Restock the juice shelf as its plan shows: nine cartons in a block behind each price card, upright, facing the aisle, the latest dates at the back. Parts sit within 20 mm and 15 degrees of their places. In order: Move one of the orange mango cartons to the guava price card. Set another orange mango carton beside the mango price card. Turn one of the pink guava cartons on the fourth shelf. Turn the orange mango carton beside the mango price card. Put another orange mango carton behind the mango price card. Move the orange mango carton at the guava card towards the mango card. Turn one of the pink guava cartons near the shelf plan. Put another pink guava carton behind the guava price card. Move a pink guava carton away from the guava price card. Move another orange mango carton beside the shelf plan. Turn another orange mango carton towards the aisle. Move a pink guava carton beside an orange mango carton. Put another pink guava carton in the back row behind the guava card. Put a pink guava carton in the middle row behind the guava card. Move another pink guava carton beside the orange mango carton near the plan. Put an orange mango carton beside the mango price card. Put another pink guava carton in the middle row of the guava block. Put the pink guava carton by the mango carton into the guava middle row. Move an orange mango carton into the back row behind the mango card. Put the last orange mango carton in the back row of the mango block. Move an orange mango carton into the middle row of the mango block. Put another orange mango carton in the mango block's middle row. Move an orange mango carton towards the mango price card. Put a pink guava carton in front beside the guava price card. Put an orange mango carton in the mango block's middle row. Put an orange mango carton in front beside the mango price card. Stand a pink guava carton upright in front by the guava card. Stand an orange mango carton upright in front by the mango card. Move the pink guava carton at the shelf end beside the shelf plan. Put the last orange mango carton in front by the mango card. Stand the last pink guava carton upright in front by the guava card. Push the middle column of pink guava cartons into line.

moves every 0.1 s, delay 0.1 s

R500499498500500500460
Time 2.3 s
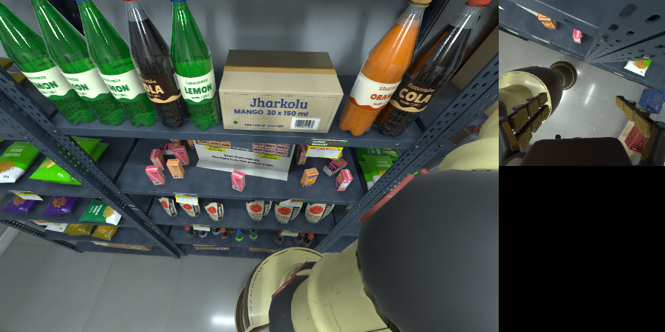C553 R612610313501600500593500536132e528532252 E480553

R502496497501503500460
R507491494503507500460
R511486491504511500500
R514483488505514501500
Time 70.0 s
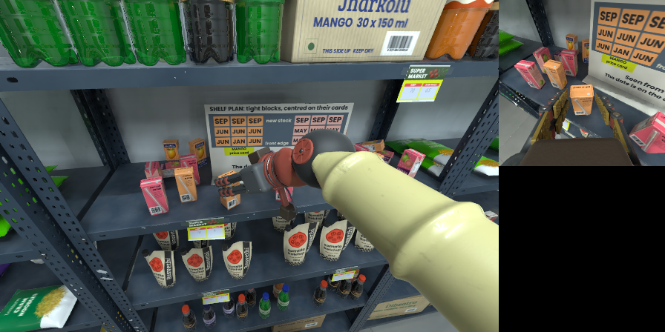C532 R488577350450560563577498564058e554544208 E490532

R514486492500502500460
R519484500500504501460
R524484509501507501460
R527484520501510501500
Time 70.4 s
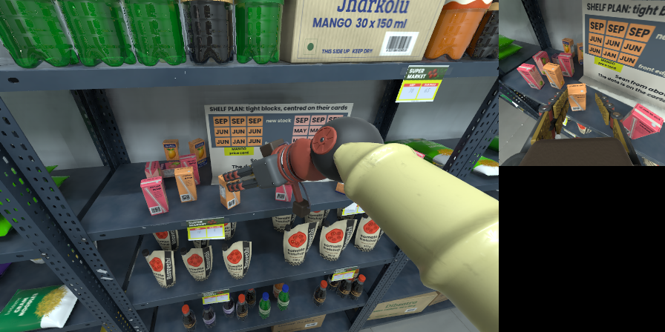C532 R494571349452559565580499560058e552545204 E490532

R528485528501512502500
R526487530502512502460
R523489526502511501500
R514493514501507500500
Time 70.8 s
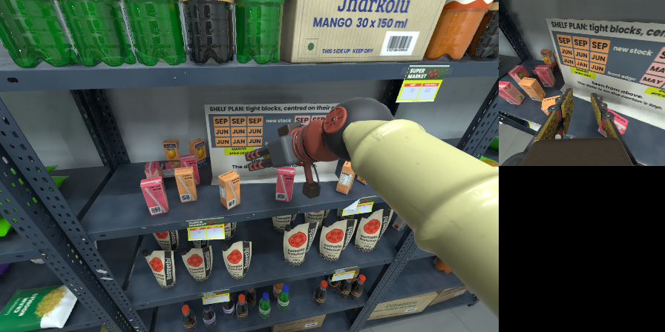C532 R505565360462557573589500546034e547543207 E490532

R506496504
hold
R501498498
hold
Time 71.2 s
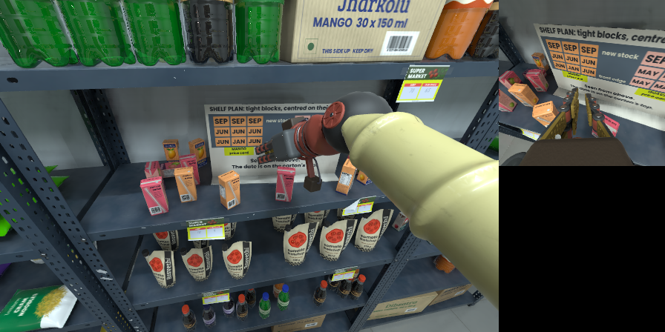C532 R507564363465557575590500543014e547542209 E490532

hold
hold
hold
B499500500
B490500500
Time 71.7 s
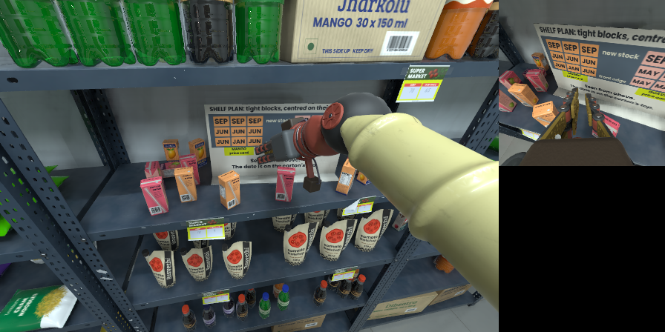C532 R507564363465557575590500543014e547542209 E490532

B476500501
B465500501
B462500501
B468500501
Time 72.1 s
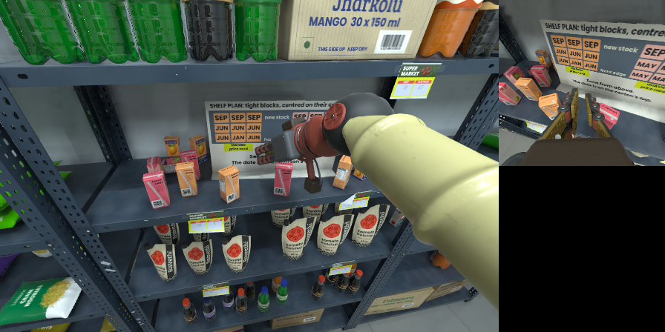C532 R507564361465557575590500543014e547543207 E490532

B483500501
hold
hold
hold
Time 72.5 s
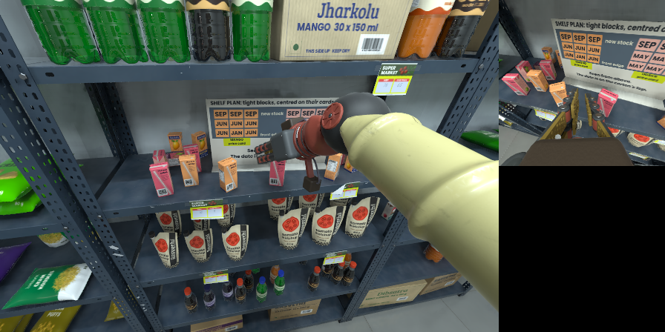C532 R507564363465556575590500543014e547542211 E490532

hold
hold
hold
hold
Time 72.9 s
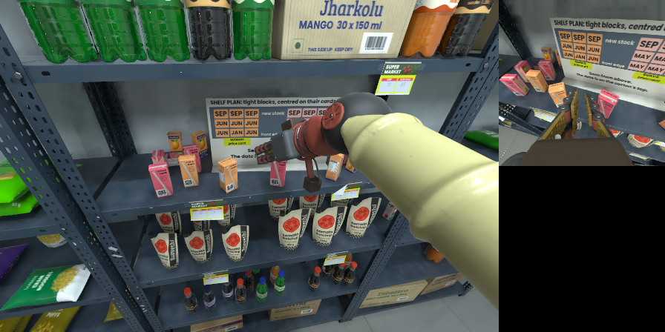C532 R507564363465556575590500543014e547542209 E490532

hold
hold
R511498504499501500500
R522498510
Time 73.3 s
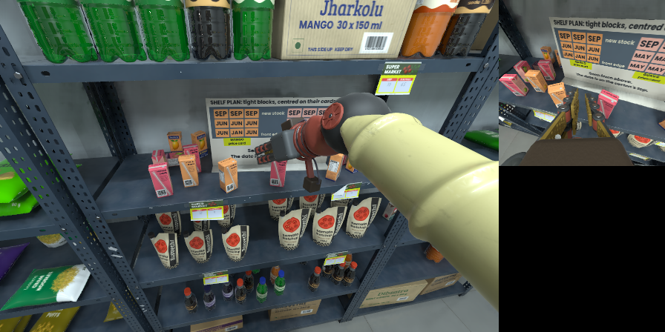C532 R507564363465557575590500543014e547542209 E490532

R531499517498502499500
R538499521497503498500
R541500523497503498500
R540502523497503499500
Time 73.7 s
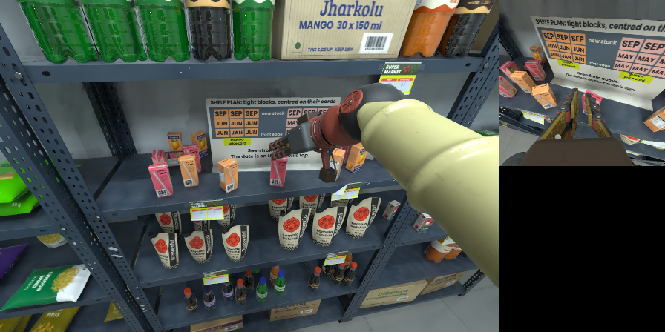C532 R519564370468560574592500540014e541540216 E490532

R533506521497504499500
R525511520498504498500
R516517520498503498500
R509522521497503499500
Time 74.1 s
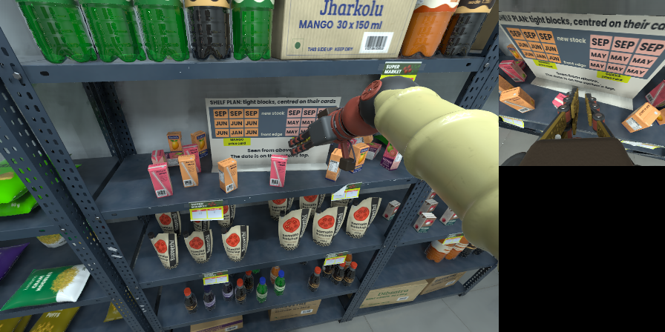C532 R533568379472564572593500536014e538537227 E490532

R503528524496504499500
R498532526497504498500
R493531525498503498500
R490527521498503499500
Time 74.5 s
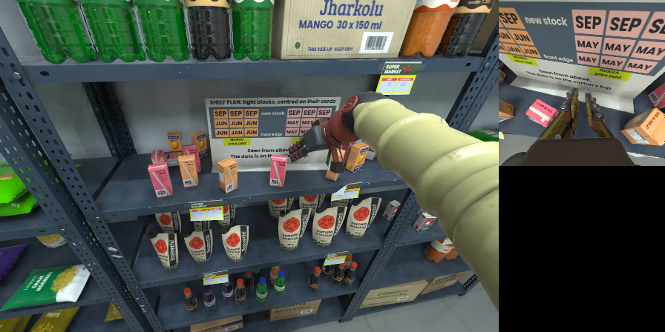C532 R535580390477568569595500532014e540536238 E490532

R491520516
R494514512
R498507506
hold
